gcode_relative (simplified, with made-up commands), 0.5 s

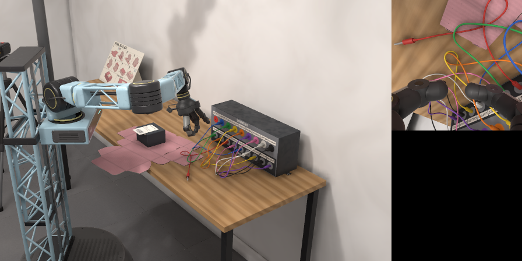R 629 97 157, 28 -16 -95, 33 94 -6, 22, tips 0 -24 158, 30 125 157, 0 21 160, -30 123 158. Base. Camera 611 -1929 1112, 1 91 -42, 100 -1 0

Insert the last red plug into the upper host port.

G91 G1 X-15.1 Y-38.9 Z-7.4 A3.4 B-0.3 C-19.2 S22.1
